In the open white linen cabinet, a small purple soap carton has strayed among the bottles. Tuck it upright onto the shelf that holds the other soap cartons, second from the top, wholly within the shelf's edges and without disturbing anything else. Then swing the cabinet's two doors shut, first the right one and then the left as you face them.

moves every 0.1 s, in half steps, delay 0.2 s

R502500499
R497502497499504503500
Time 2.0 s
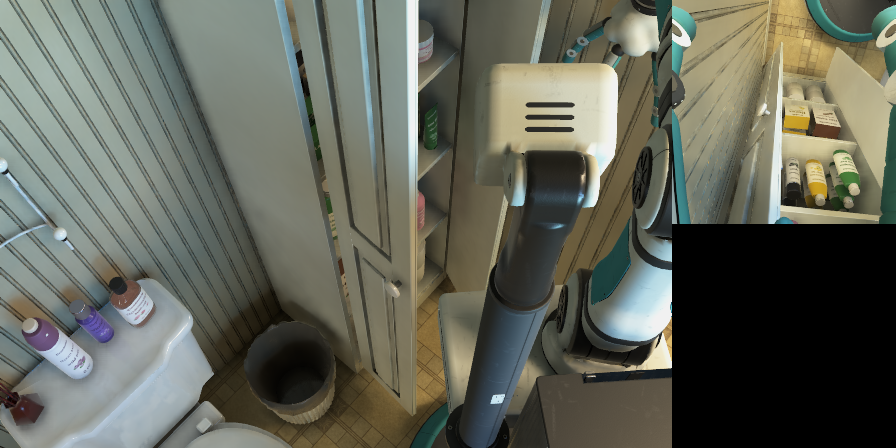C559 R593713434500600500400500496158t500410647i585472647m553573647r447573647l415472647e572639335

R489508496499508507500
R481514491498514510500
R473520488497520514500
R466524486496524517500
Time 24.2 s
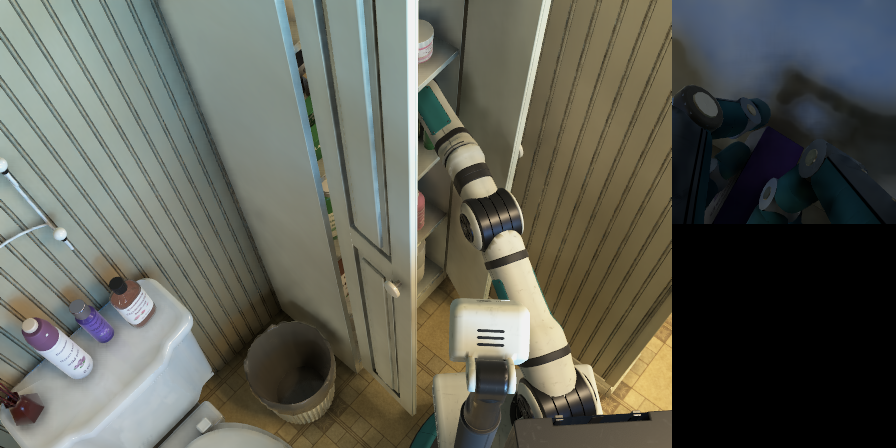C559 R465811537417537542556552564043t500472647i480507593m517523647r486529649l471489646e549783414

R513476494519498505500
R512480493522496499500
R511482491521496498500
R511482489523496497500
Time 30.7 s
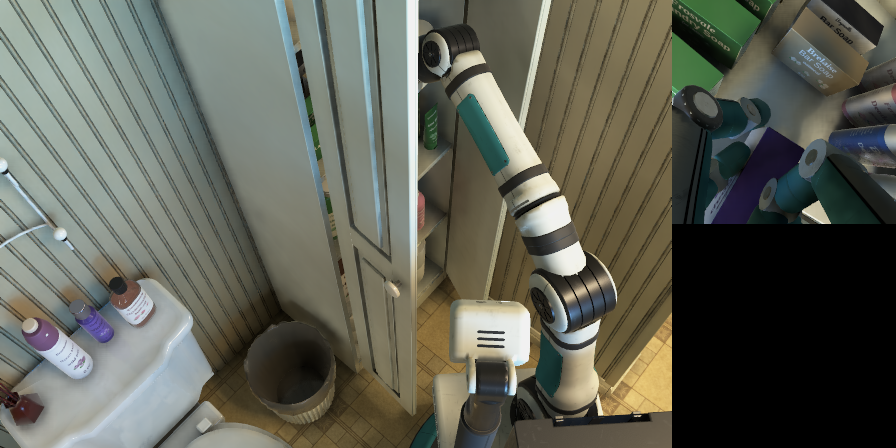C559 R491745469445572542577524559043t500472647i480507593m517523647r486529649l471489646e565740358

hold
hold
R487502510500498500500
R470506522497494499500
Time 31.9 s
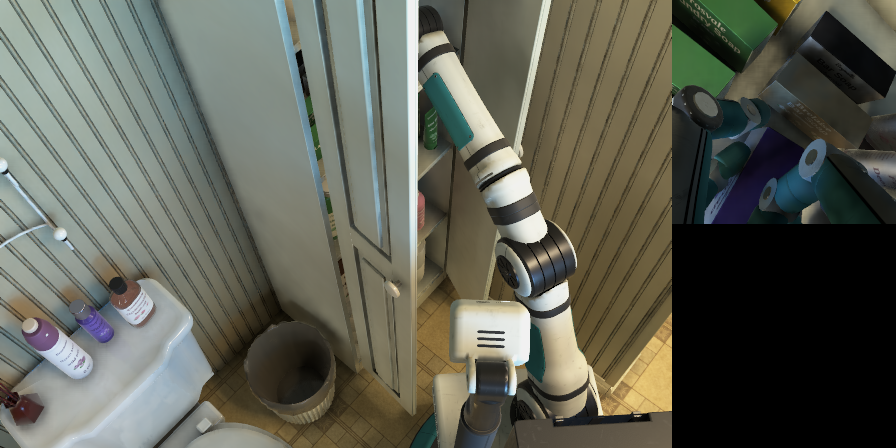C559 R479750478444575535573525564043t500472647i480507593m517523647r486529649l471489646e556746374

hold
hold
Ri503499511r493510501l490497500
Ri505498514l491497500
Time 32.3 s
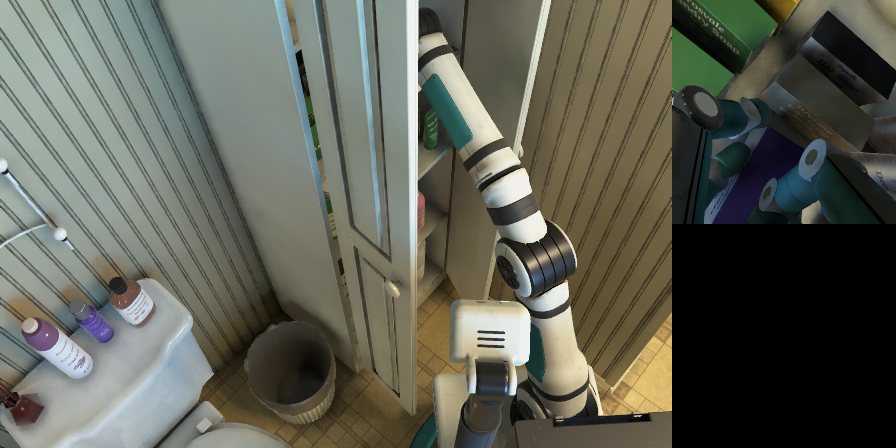C559 R479751478444575535573525564043t500472647i480507593m517523647r486529649l471489646e556746374

Ri506498514l491497499
Ri507498514r493509500l490496500
Ri508497514r492506499l487497501
Ri509497513r492504498l488497501
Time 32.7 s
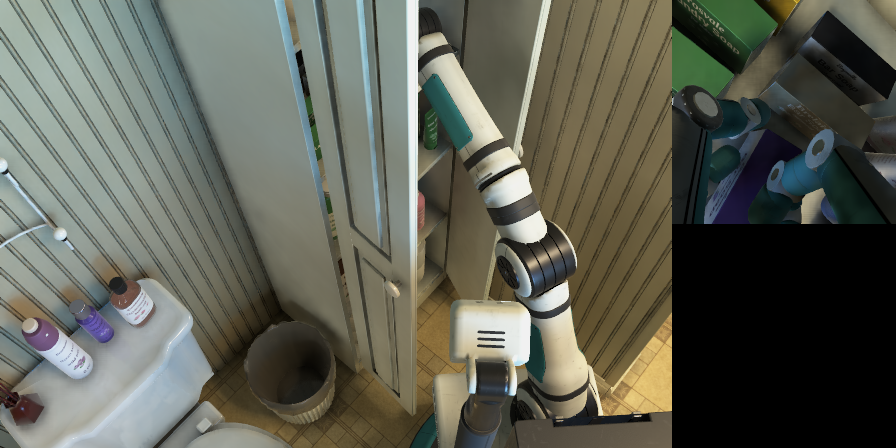C559 R479751478444575535573525564051t500472647i486505608m517523647r478539650l461486646e556746374

Ri510497513r492504498l492499501
Ri511497512r495503498l497500500
Ri511496512
Ri512496511r498501499
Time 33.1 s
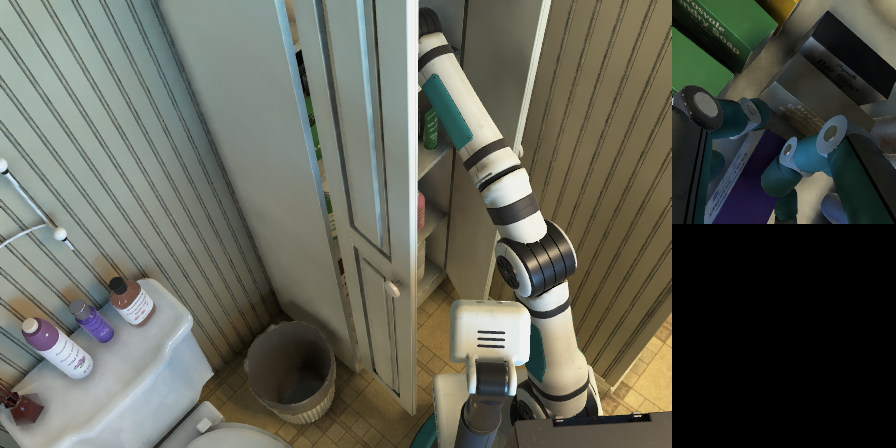C559 R479751478444575535573525564057t500472647i496501624m517523647r469544648l450483647e556746374

Ri513496511
Ri514496510
R503496497i514495509
R509482492503500503500i515495508
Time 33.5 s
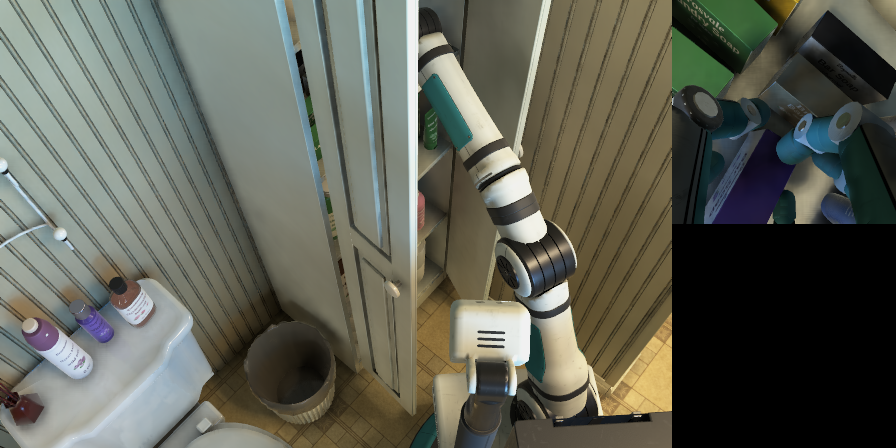C559 R479751478444575535573525564058t500472647i510497637m517523647r468545647l450484647e556746374

R518466486508500508500i516495507
R526452480511500511500i516495506
R535448476511500511500i517495505
R554458464514498512500i516495504
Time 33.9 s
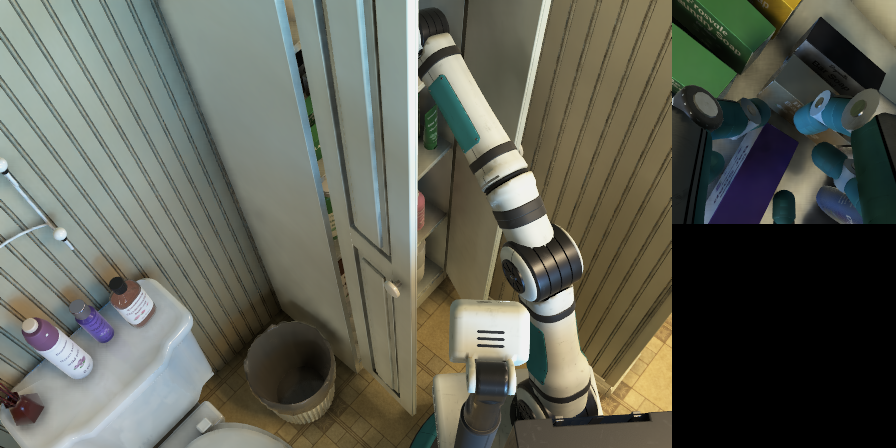C559 R481745476441571538572525565059t500472647i528491646m517523647r468545647l450484647e559744369

R570474450514496513500i515495502
R579510446511494511500i513495501
R578546454505494507500i512496500
R571570463502492504500i512496499
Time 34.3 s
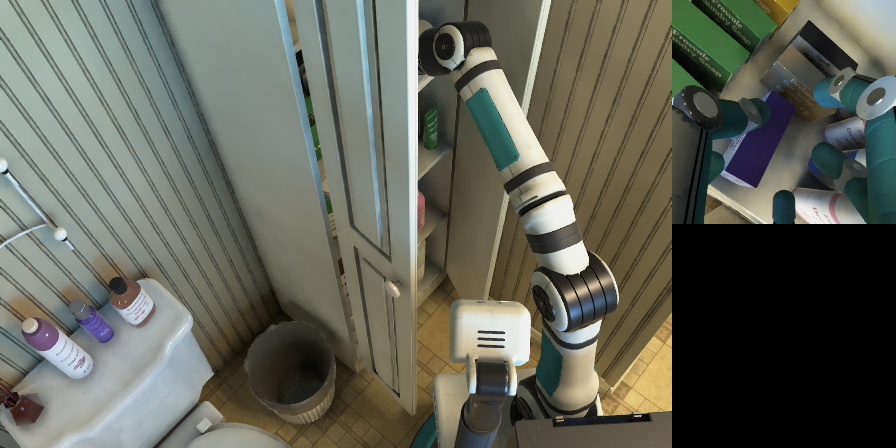C559 R495740466434561543568525569059t500472647i546485650m517523647r468545647l450484647e569739351

R566578467502492504500i512496498
R562582471499490503500i511496498
R555580472498490501500i510497498
R545568478498490501500
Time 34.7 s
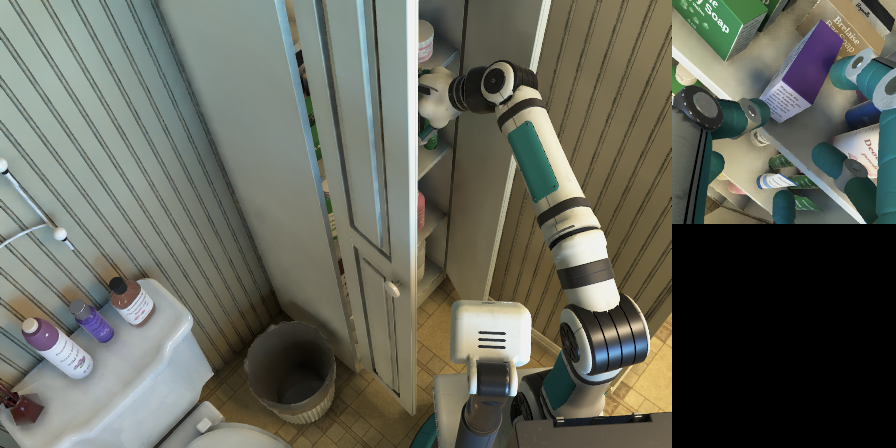C559 R509757459429558539562526574059t500472647i559481648m517523647r468545647l450484647e574738336

R534550483498492501500
R519526489
R507506495499498498500
R502500499
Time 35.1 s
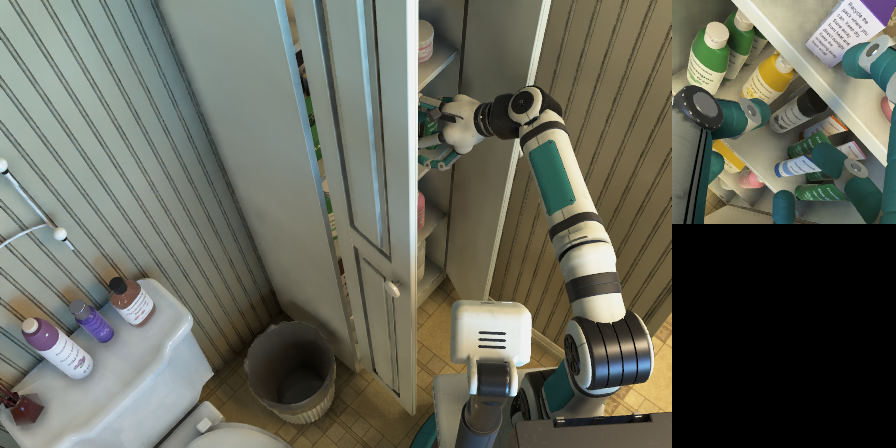C559 R516768455426558535558527577059t500472647i565479647m517523647r468545647l450484647e574738333

hold
hold
hold
hold
R503498501
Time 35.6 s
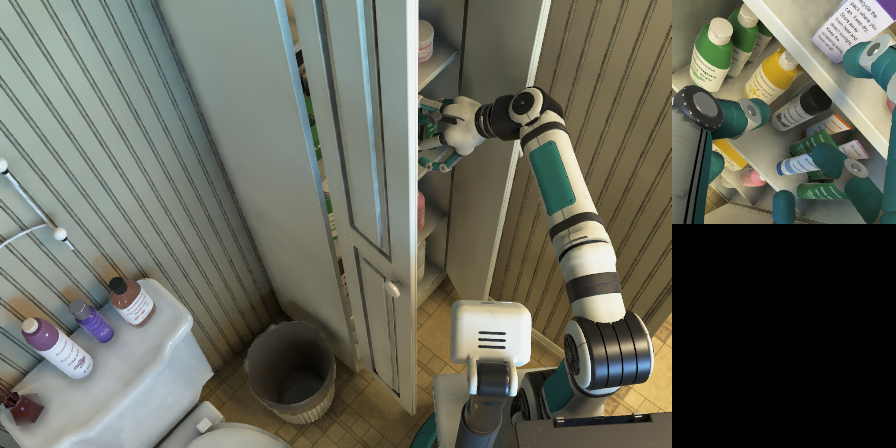C559 R516768455427559534558527577059t500472647i565479647m517523647r468545647l450484647e574738333

hold
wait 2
R512516493500496500500
R524534485500492500500
R540554476501488502500
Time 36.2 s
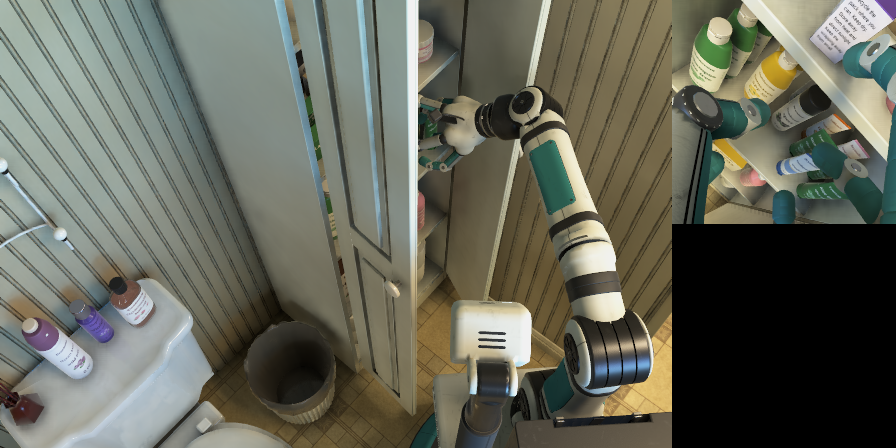C559 R517770455426559534557527578059t500472647i565479647m517523647r468545647l450484647e574738333

R553570471501484502500
R559580466501484502500
R561584465501486502500
R561582465502488499500
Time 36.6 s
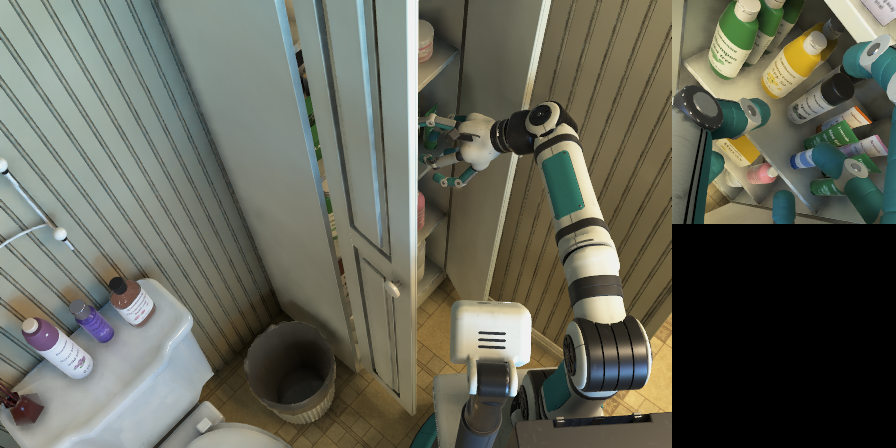C559 R526782450423558527549527583059t500472647i565479647m517523647r468545647l450484647e572738331

R561582465502492499500
R564582466
R567580469500504500500
R570580475499512498500
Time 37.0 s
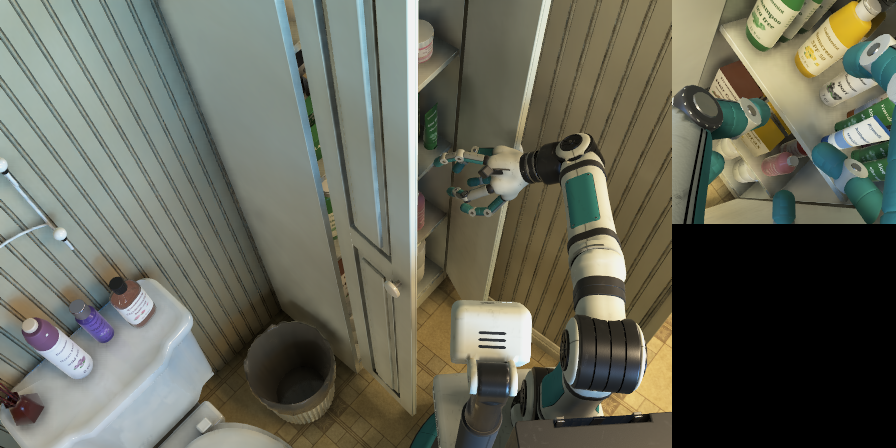C559 R539800442420556523543526587059t500472647i565479647m517523647r468545647l450484647e571738332

R572578480497518499500
R574576490495526498500
R574576499493532499500
R569572503491534499500
